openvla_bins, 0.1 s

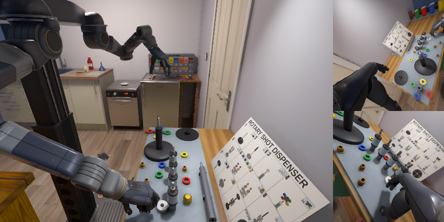R -86 317 546, 0 91 42, 93 -16 33, 52, tips 16 13 124, 24 80 125, 6 80 125, -10 41 66, -22 39 60. L -40 -216 930, 0 91 42, -80 -25 54, 96, tips 15 12 123, 24 -105 124, 6 -106 125, -10 -40 66, -22 -39 59. Base. Camera 565, 0 -91 -42

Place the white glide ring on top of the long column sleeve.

130 127 129 130 140 132 139 128 128 128 128 128 128 128 128 128 128 128 128 128 128 128 128 128 128 128 128 128 255 128 128 128 128 128 128 128 128 128 128 128 128 128 128 128 128 128 128
